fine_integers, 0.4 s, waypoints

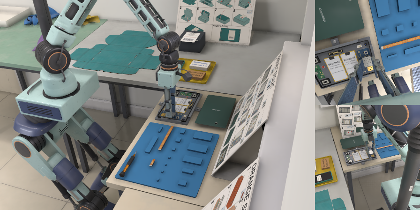R 451 104 818, 0 -9 -100, 1 -100 9, 27. Base. Camera 889 -959 1642, -35 75 -57, 93 37 -8
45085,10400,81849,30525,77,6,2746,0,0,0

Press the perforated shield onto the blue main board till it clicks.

45091,10390,81433,30527,84,7,2501,0,-2,0
